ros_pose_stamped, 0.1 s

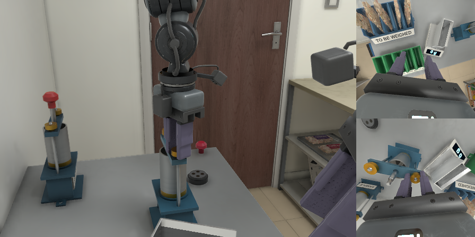R 465 25 208, 0 0 -100, -43 90 0, 25. L 392 370 284, 41 -19 -89, -42 -91 0, 50. Camera 588 614 496, -19 -92 -35, -98 21 -1
right_pose: {position: {x: 0.4646, y: 0.0251, z: 0.2084}, orientation: {x: 0.220, y: -0.975, z: 0.001, w: 0.000}}
right_gripper: {position: 0.0251}
left_pose: {position: {x: 0.3925, y: 0.3698, z: 0.2839}, orientation: {x: 0.951, y: -0.206, z: 0.227, w: 0.051}}
left_gripper: {position: 0.0503}

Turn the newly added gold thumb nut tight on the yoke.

right_pose: {position: {x: 0.4648, y: 0.0251, z: 0.2085}, orientation: {x: 0.121, y: -0.993, z: 0.001, w: 0.000}}
right_gripper: {position: 0.0002}
left_pose: {position: {x: 0.3923, y: 0.3699, z: 0.2842}, orientation: {x: 0.951, y: -0.206, z: 0.227, w: 0.051}}
